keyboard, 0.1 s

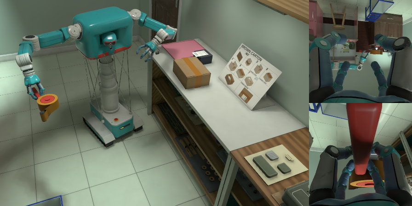R -641 934 1237, 25 91 -34, 95 -30 -9, 26, tips 0 -19 123, 20 0 123, 0 21 123, -21 0 122. L -70 931 1728, -67 57 -47, 74 58 -34, 66, tips 0 40 123, 40 0 123, 0 -39 124, -40 0 123. Base. Camera 1112, 1 61 79, 100 -2 0

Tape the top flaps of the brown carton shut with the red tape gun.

R> x15 B 6 1 -1.3
